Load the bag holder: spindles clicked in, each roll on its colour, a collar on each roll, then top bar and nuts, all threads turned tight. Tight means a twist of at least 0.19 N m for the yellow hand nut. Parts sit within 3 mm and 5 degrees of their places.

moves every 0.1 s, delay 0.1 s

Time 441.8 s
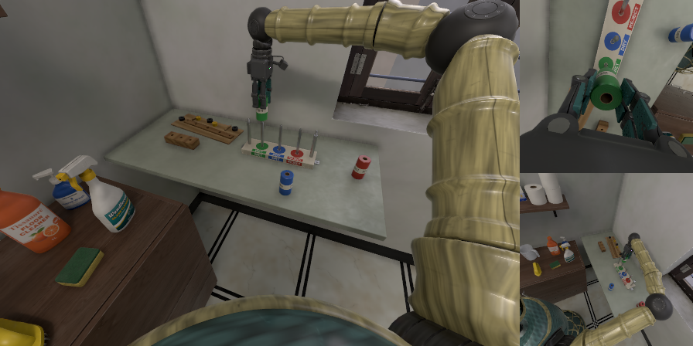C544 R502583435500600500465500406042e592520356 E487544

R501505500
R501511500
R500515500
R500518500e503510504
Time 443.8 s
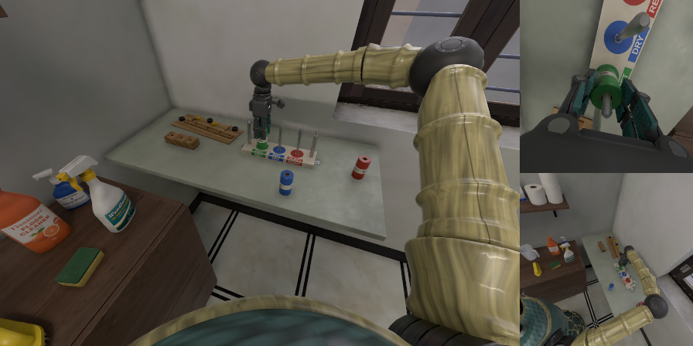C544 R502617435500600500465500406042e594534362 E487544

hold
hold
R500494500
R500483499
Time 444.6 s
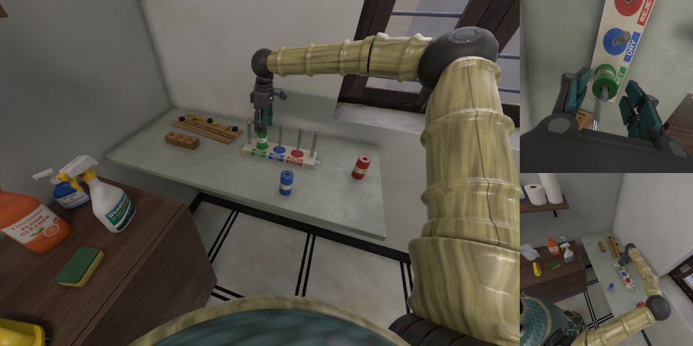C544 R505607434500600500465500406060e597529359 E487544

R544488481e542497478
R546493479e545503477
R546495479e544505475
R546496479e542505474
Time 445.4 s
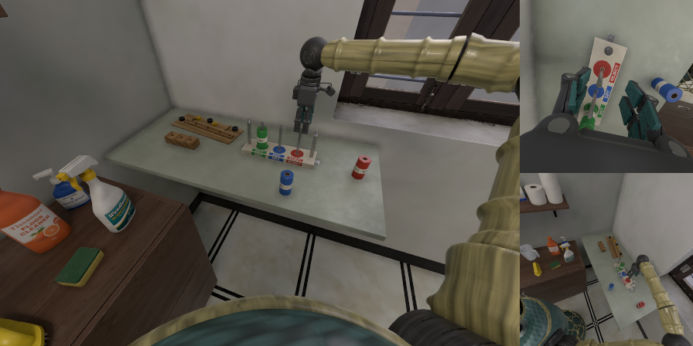C544 R543598417499600500465500406060e633530337 E487544

R546497479
R546498479
R546499479
R547501479
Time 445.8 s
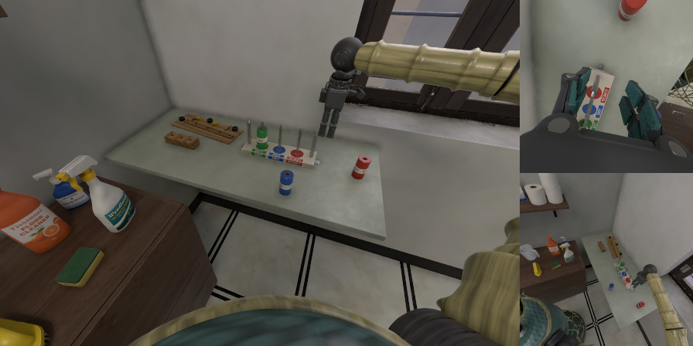C544 R563597408499600500465500406060e649537323 E487544

R547504480
R546508480e529533468
R543514481e526534469
R539522482
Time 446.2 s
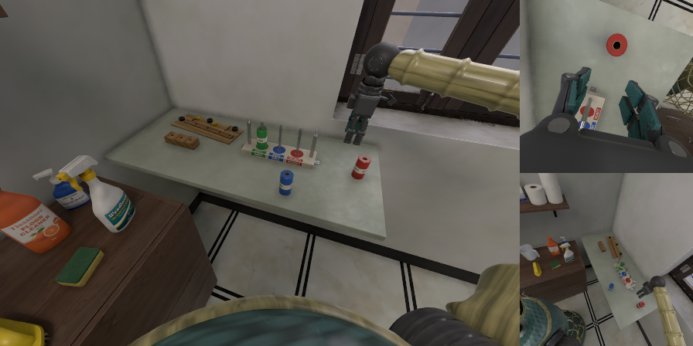C544 R583598399499600500465500406060e662548309 E487544

R528525487
R515523493
R505516497
R500507499
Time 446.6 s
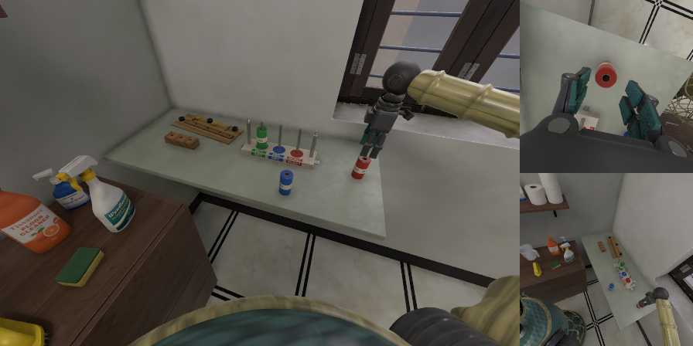C544 R595608393499600500465500406060e669559299 E487544

hold
hold
hold
R501509501
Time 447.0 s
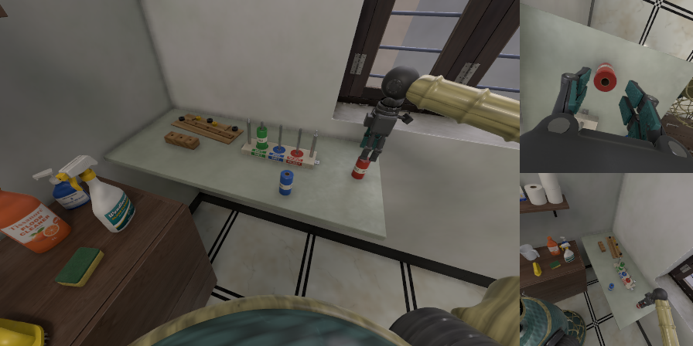C544 R596610393500600500465500406060e670560299 E487544

R501519501
R500525501
R499525500
R499521500
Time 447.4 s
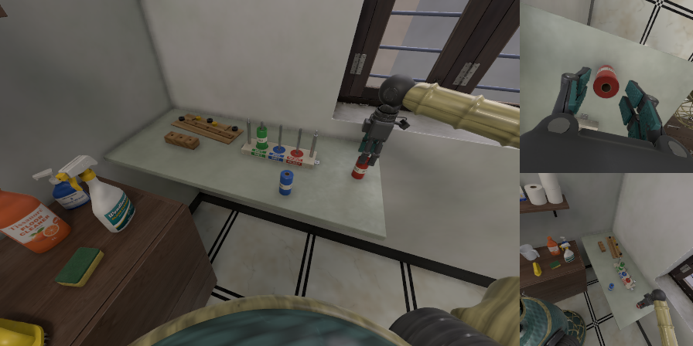C544 R596617393500600500465500406060e670561299 E487544

R499514500
R499507499
R499502499
hold
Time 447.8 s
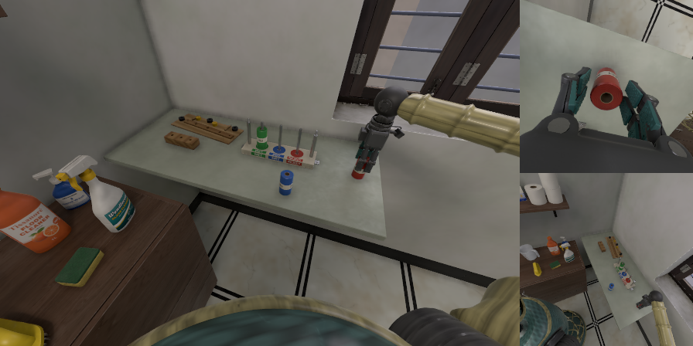C544 R596624393500600500465500406060e670562299 E487544

hold
R499499500500500500480
hold
hold
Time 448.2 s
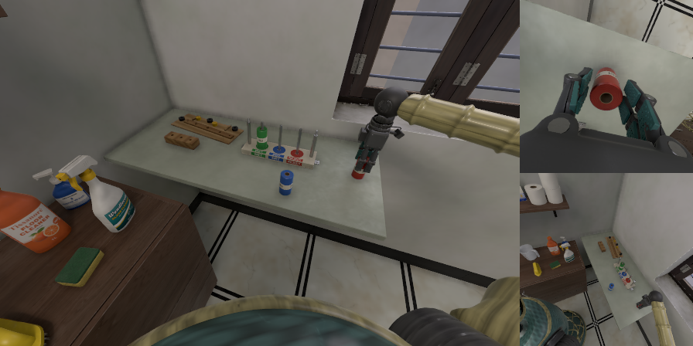C544 R596624393500600500465500406046e670562299 E487544

hold
R499493500
R499482500
R496469501
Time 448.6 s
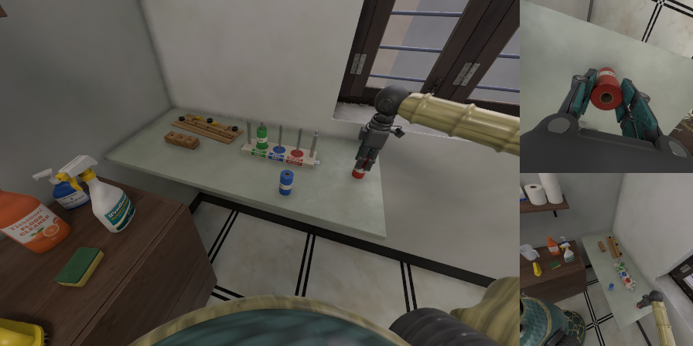C544 R596621393500600500465500406042e670562298 E487544

R490458503
R482453507
R475456511e486475520
R469460514
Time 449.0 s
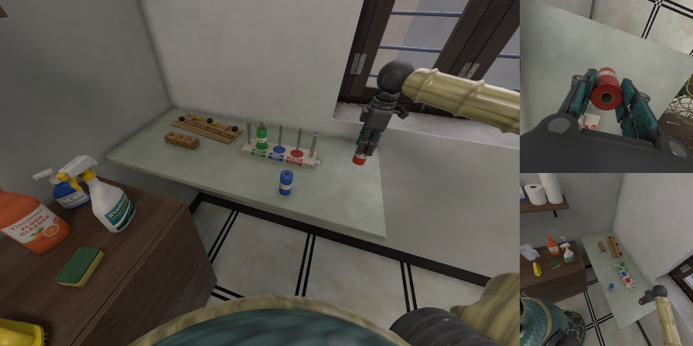C544 R591605396500600500465500406042e667556302 E487544

R465465516
R462469518
R459473518
R457476519
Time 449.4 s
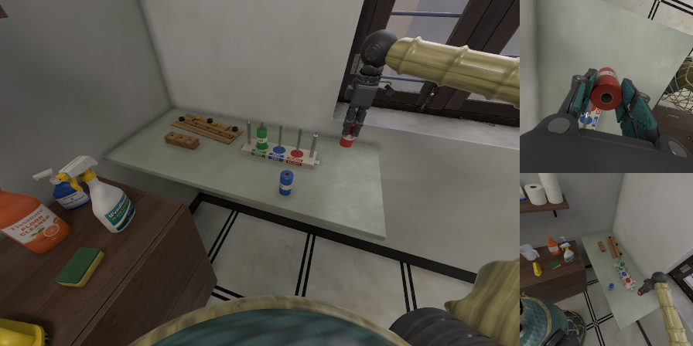C544 R576590403500600500465500406042e658542313 E487544

R457478520e468475528
R456480521e467478528
R455483521
R455487521
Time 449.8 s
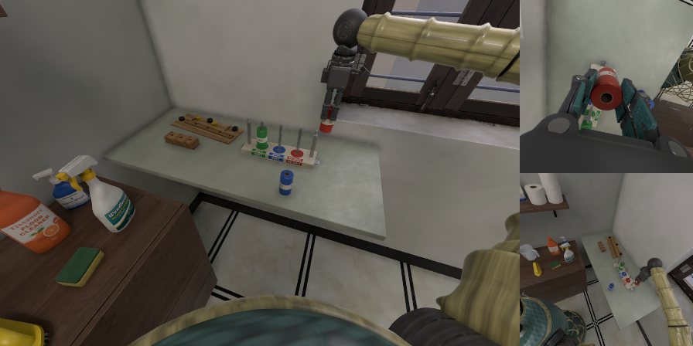C544 R557581412500600499465499406042e643530326 E487544

R456494520
R464503516e472493521
R478512510e485502514
R492513505
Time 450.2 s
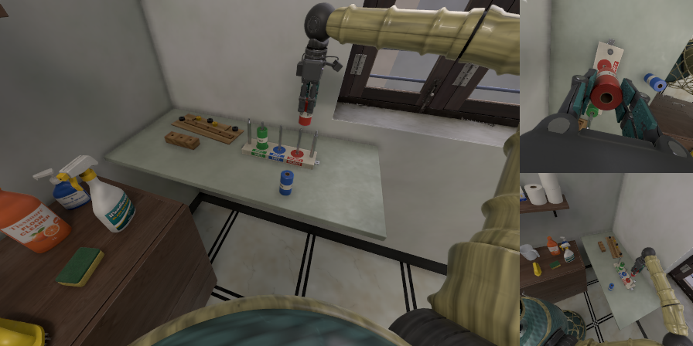C544 R540582421500600499465499406042e627524338 E487544

R499506501
hold
R499499499
hold
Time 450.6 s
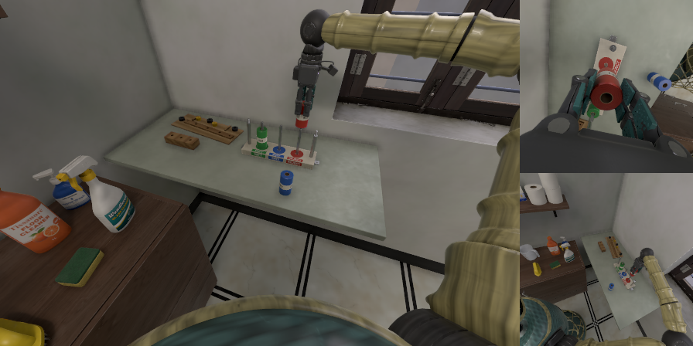C544 R539583421500600500465500406042e626524339 E487544

R500503500
R500508500
R500513500
R500515500
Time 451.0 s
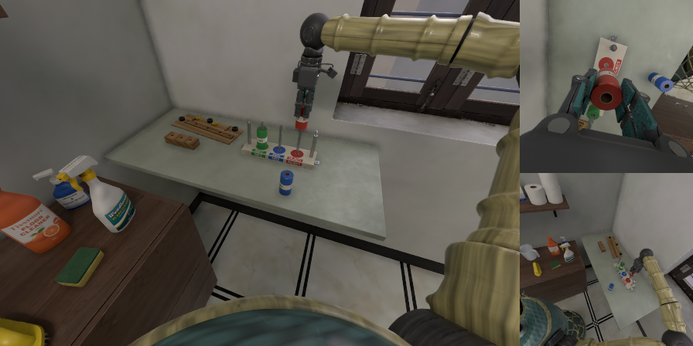C544 R539586421500600500465500406042e627525339 E487544

R499521500
R499529500e503513504
R499537500
R500541500
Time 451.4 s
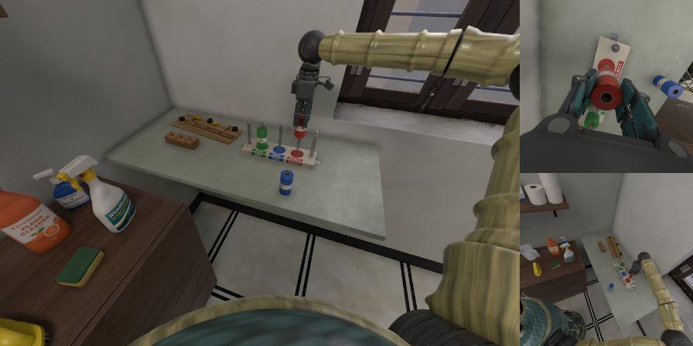C544 R539599421500600500465500406042e627530341 E487544

R500539499
R499535499e502514505
R499528499e501513505
R500518500
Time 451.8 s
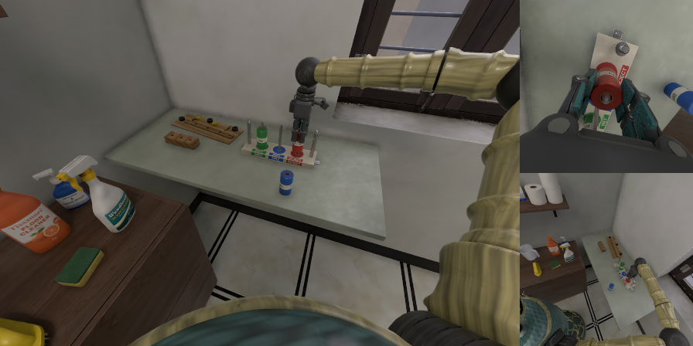C544 R539615421500600500465500406042e628535343 E487544

R500509500
R499502499
hold
hold
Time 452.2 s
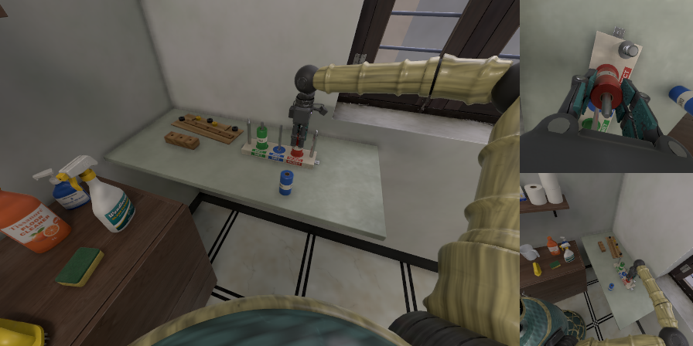C544 R539617421500600500465500406042e627536344 E487544

hold
R500499500
R501499499
hold
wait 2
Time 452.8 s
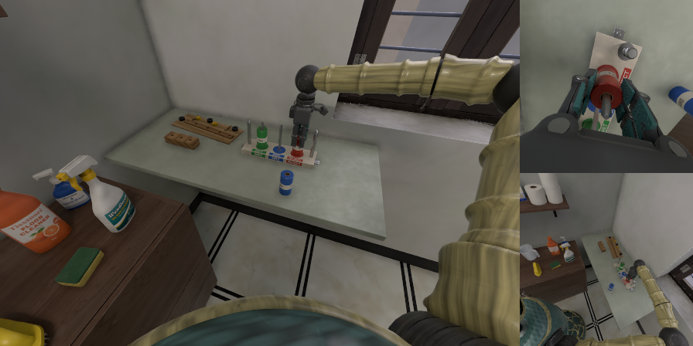C544 R540617421500600500465500406042e628536343 E487544

R499499500500500500519
hold
hold
hold
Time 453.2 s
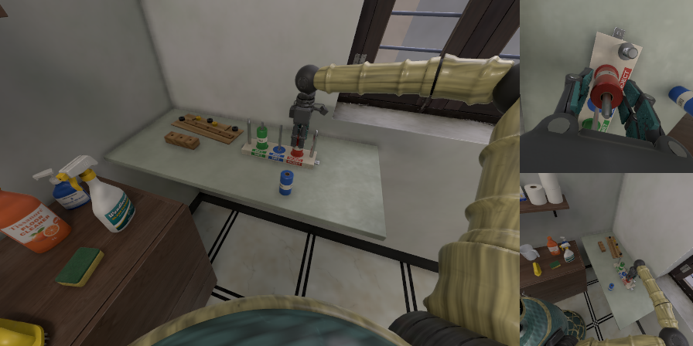C544 R539617421500600500465500406062e628536344 E487544

R499498500
R499489499
R500478499
R499465497e502490494
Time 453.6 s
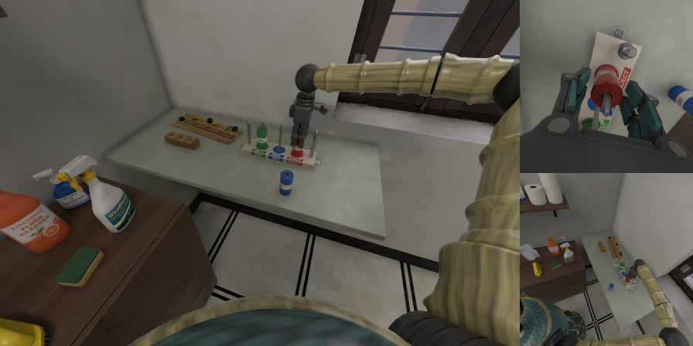C544 R539616421500600500465500406061e628535343 E487544

R498457494e502487492
R494458484e503485490
R490465472e505486489
R486481462e508491489
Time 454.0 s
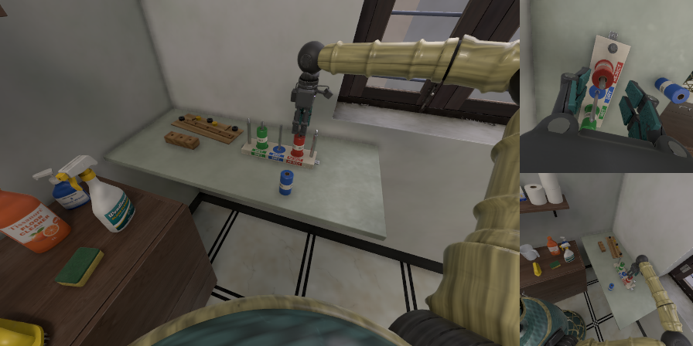C544 R538599418499600500465500406061e629529340 E487544

R485496457e509495490
R484509455e508499492
R484515456e507500494
R484518456e506502496
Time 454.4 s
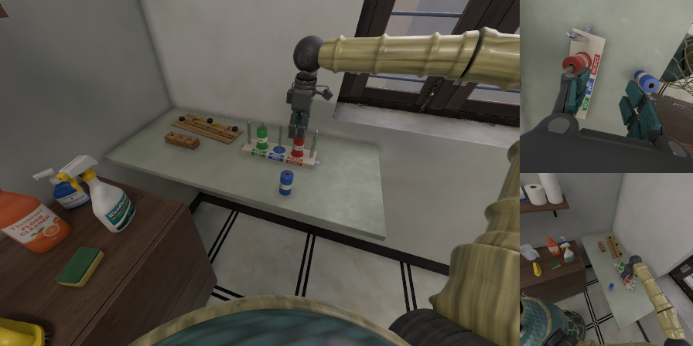C544 R532596401500600500465500406061e632527335 E487544

R484519457500499500500e504502498
R485521458e502502499
R486521462e500502501
R490518471
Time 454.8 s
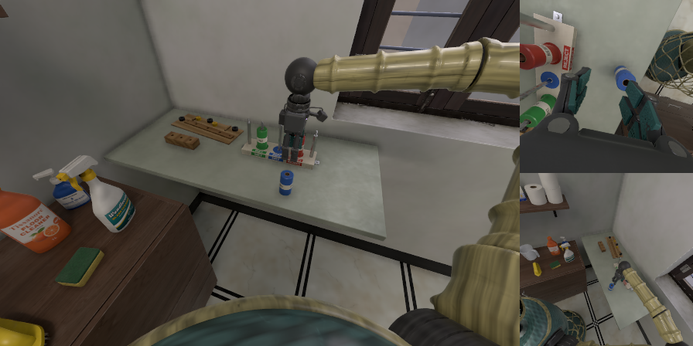C544 R526604382500600501466501406061e634527334 E487544

R493514482
R496508491
hold
R500500500
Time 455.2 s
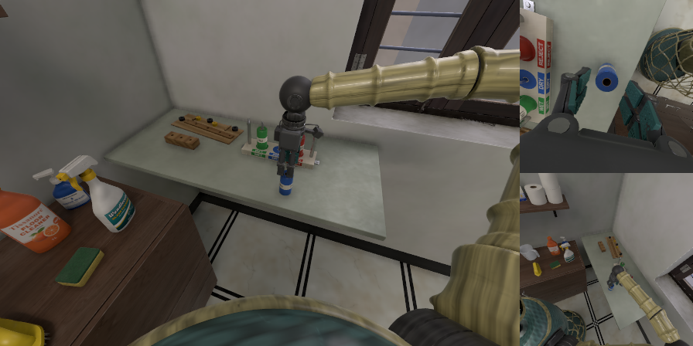C544 R522610373500600501466501406061e634528335 E487544

hold
hold
hold
R500509499
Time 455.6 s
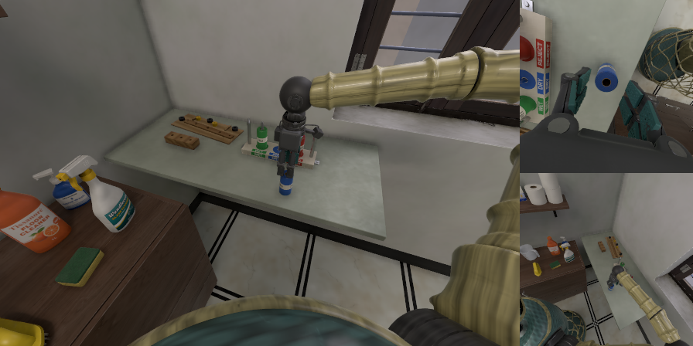C544 R523610373500600500466500406061e634528335 E487544

R500518499
R500525500e499510506
R500526500e498511507
R500522500e498509506
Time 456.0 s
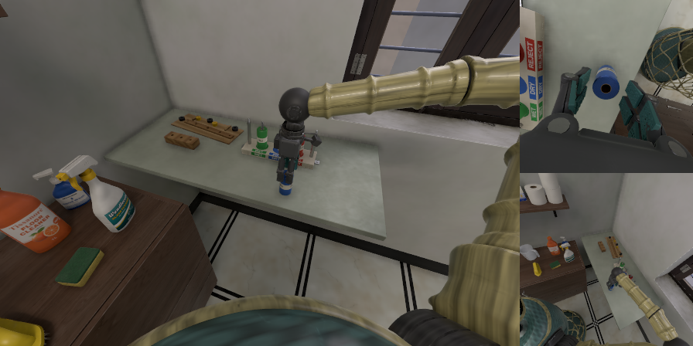C544 R523620373500600500466500406061e633531337 E487544

R499514500
R499507499
R500502499
hold
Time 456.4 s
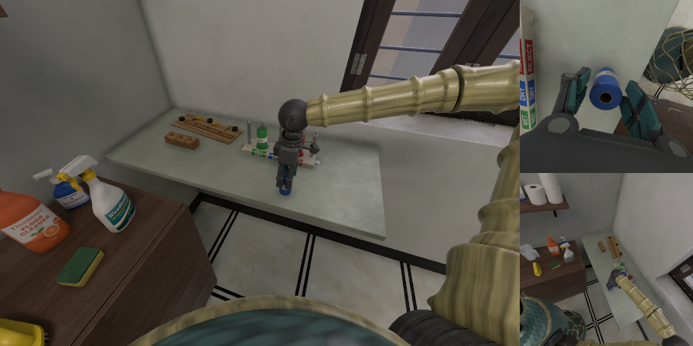C544 R523624373500600500466500406061e633533338 E487544

hold
R499500500500500500479
hold
hold
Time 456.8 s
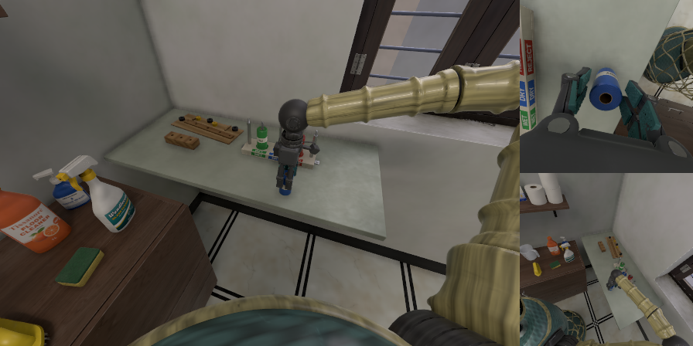C544 R523624373500600500466500406053e633533338 E487544

R500499500
R500498500
R501490499
R502480498
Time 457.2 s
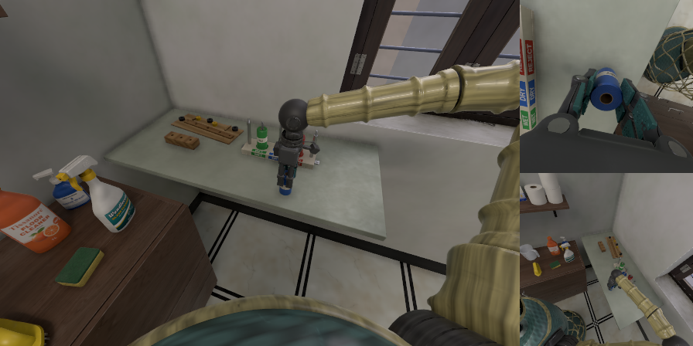C544 R523623373500600500466500406042e633533338 E487544

R507469496500501500500e510493487
R512461495e515494482
R516457494500501500500e518494479
R518457493e518494478
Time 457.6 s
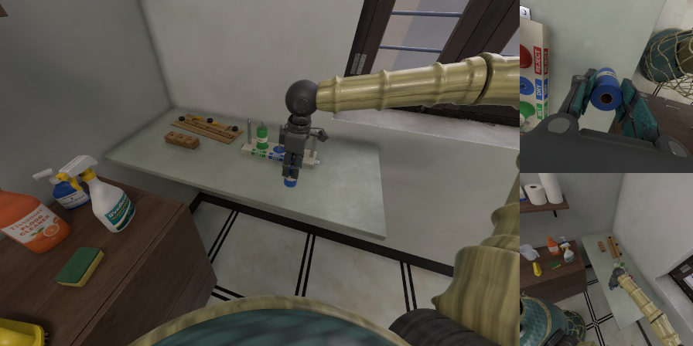C544 R527609372499600500465500406042e637530332 E487544

R519458492500501499500e516495479
R518458492500501499500e516496479
R518459492e515497480
R518463493499501500500e513498482
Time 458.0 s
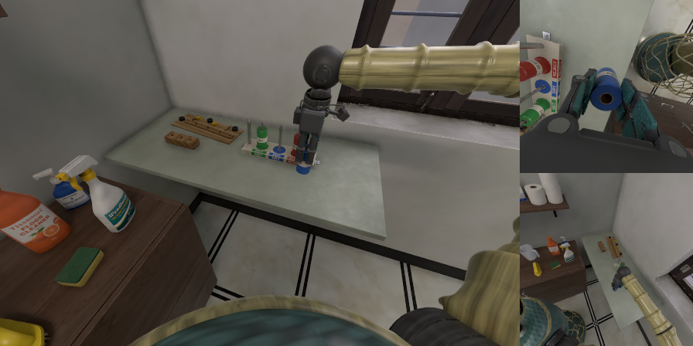C544 R535591368500600501464501407042e645528323 E487544

R514472494e509499487
R510482496
R505492498
hold
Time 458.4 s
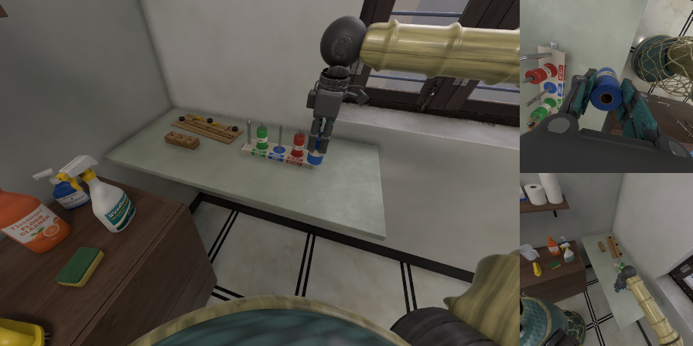C544 R541581366499600500463500407042e650528316 E487544

hold
R499499500
hold
B507500500
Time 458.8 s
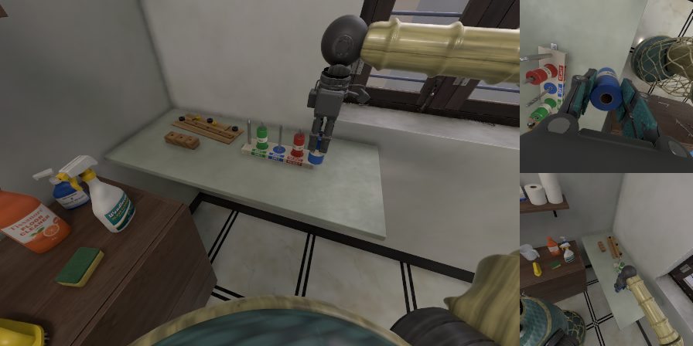C544 R541581366500600500463500407042e650528316 E487544

B518500501
B531500502
B542500503
B552500504
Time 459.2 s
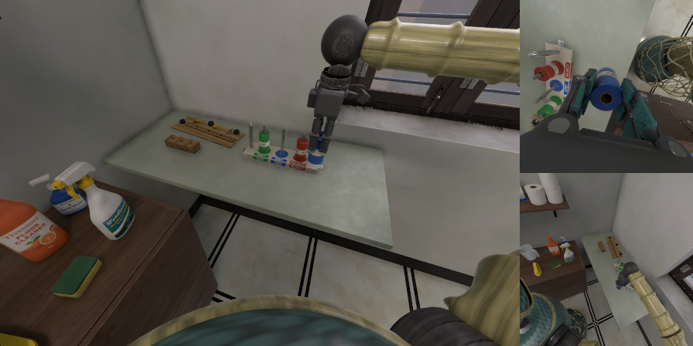C544 R541580366499600500463500407042e651528314 E487544

B558500504
B562500505
B563500505
B561500505
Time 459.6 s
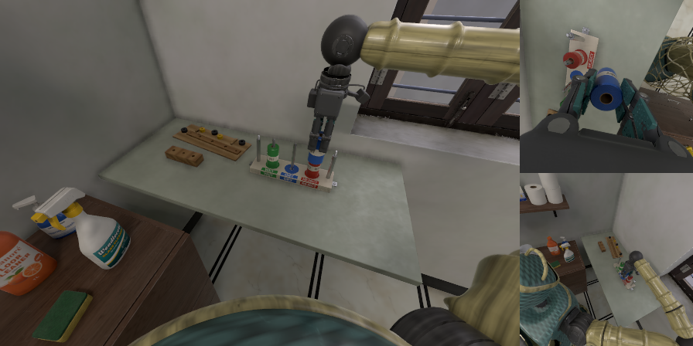C544 R541581366500600500463500407042e651528312 E487544

B556500504
B548500504
B538500503
B527500502
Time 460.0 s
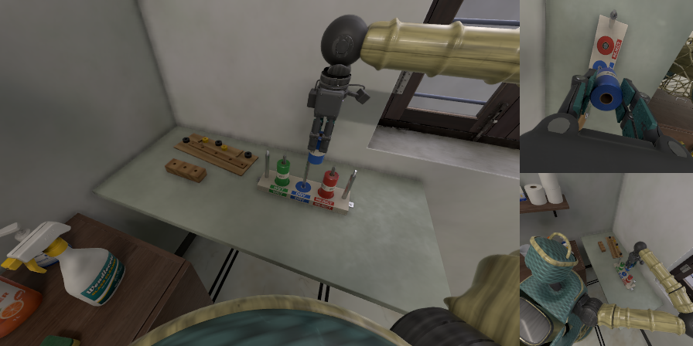C544 R541581366500600500463500407042e651528313 E487544

B514500501
hold
hold
hold
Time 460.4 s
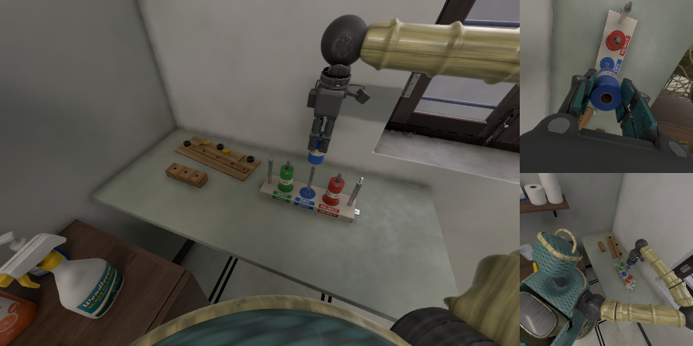C544 R541581366500600500463500407042e650528316 E487544

hold
hold
hold
hold
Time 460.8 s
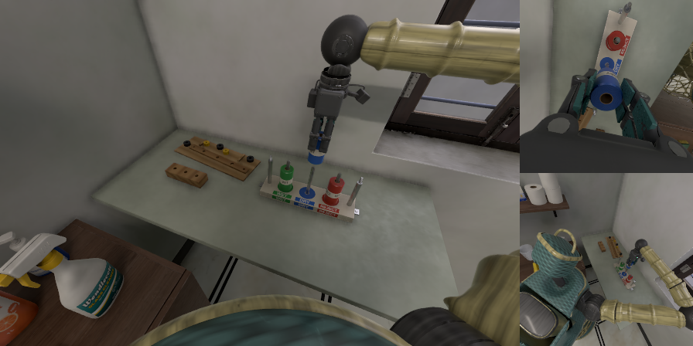C544 R541581366500600500463500407042e650528316 E487544

hold
hold
R499508499
R498516499
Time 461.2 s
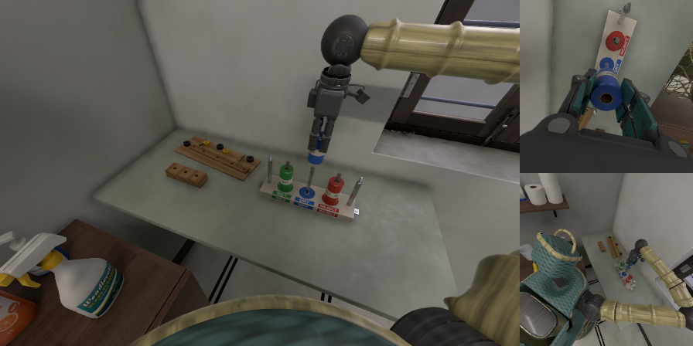C544 R541581366500600500463500407042e650528316 E487544

R498518499
R499517500
R500522499
R500530499
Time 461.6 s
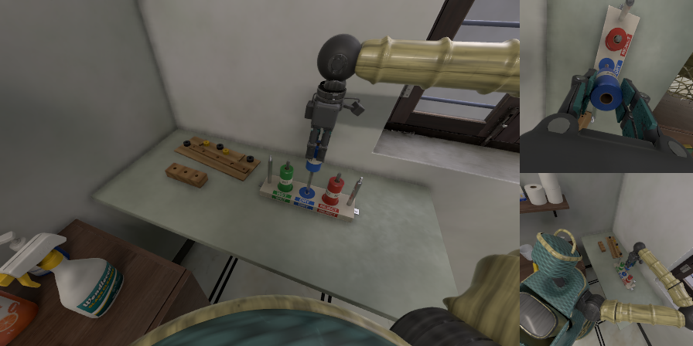C544 R540589366500600500463500407042e650530317 E487544

R500539500e501515507
R499544500e502517508
R499543500e501515507
R500538500e500512506
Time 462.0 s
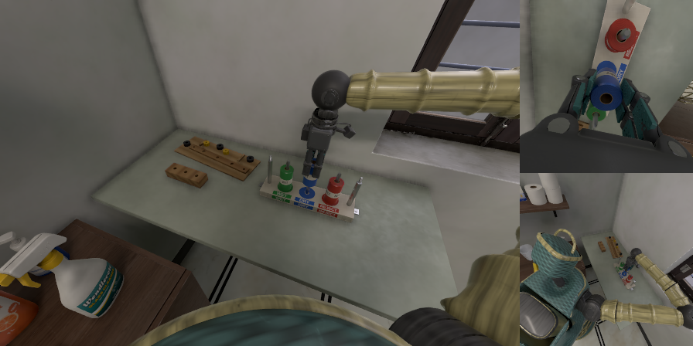C544 R540607366500600500463500407042e651535320 E487544

R500527499e499509505
R499516499
R499507500
hold
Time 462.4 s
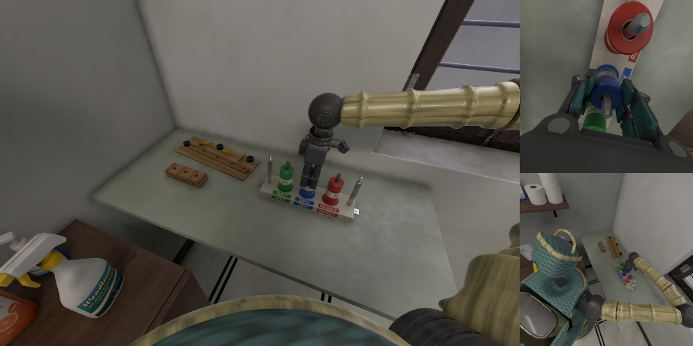C544 R540617366500600500463500407042e650539322 E487544

hold
R500500500500500500513
hold
hold
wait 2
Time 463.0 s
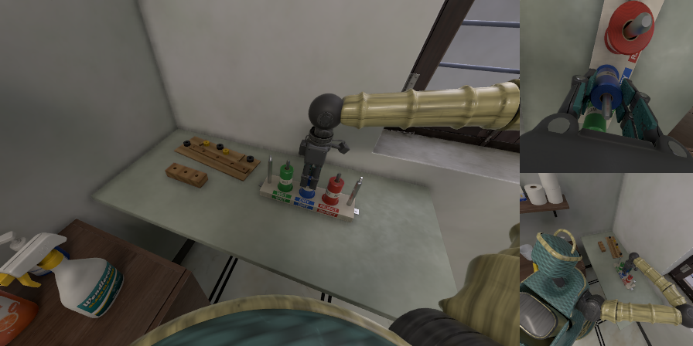C544 R540617366499600500463500407043e651539322 E487544

R499500499
R499494499
R499482500
R498468501
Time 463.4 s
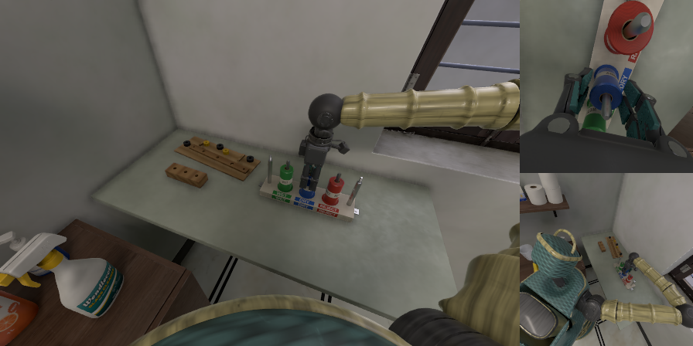C544 R540616366500600500463500407055e651538321 E487544

R495457503500501500500e497486497
R487456511e488481505
R477464521500501500500e475474515
R468476529500502499500e466473524
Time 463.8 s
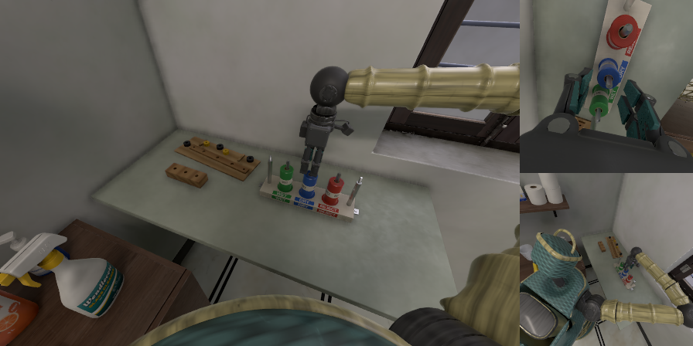C544 R538601368499600500462500407055e648533322 E487544

R463488534e461478529
R462499536500501500500e459484531
R462507536500501500500e459489531
R462511536501502500500e459493530
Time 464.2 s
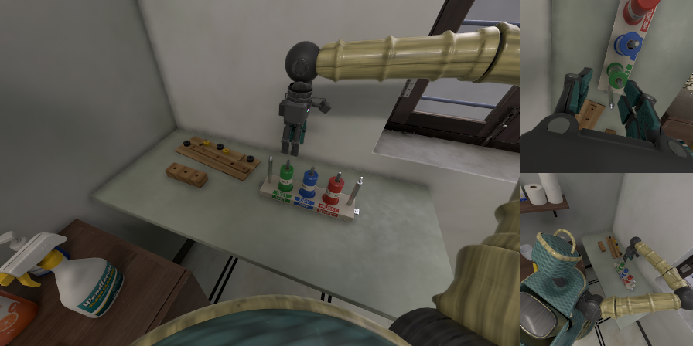C544 R524594382500600500460500408055e632523333 E487544

R462514535501502501500
R463517534
R465520534501501500500e460504527
R466525533501502500500e461509526
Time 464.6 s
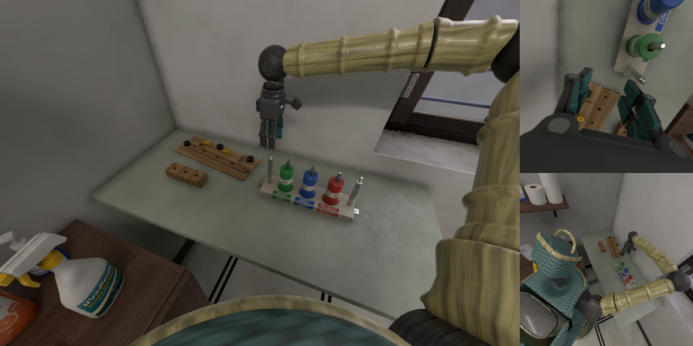C544 R507600398500600499458499409055e614520346 E487544

R468530530e463512524
R473535526501502501500e468516522
R478540521e473517519
R485540514501501500500e480517515
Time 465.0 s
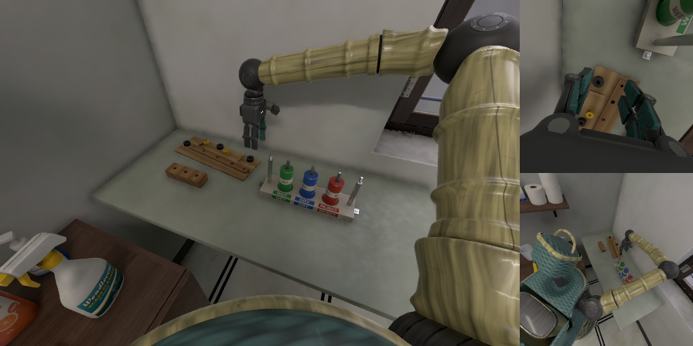C544 R494612411500600499456499410055e597525357 E487544

R493532507e490515510
R498520502
R501508501
R501502500
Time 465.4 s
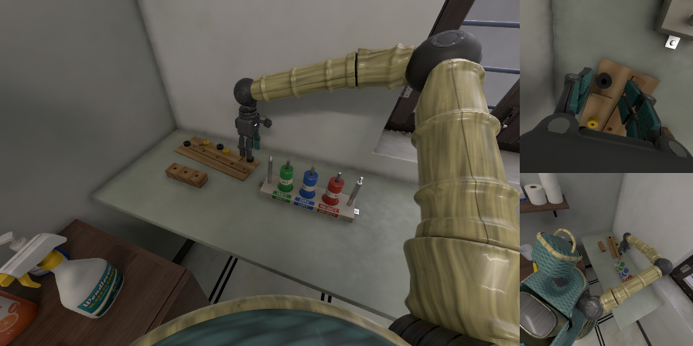C544 R490626415500600500455500411055e591531362 E487544

hold
hold
hold
R499510501500500500488
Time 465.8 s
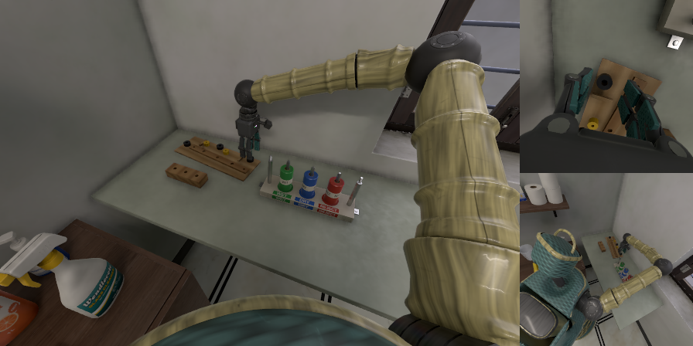C544 R490626415500600500455500411055e591532362 E487544

R499520503
R499522503
R499517501e499510504
R499508500
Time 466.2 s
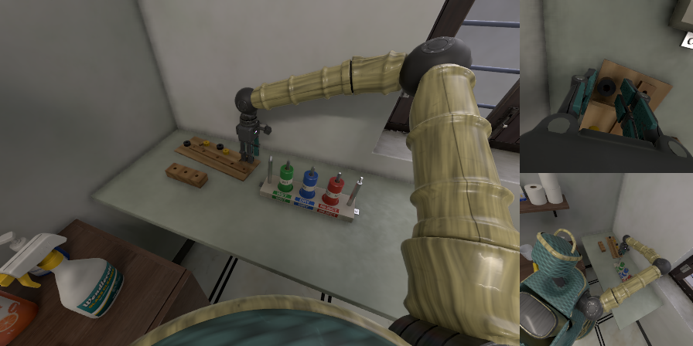C544 R490634416500600500455500411043e590534363 E487544

hold
R499500500
R500500499
R500500499
hold
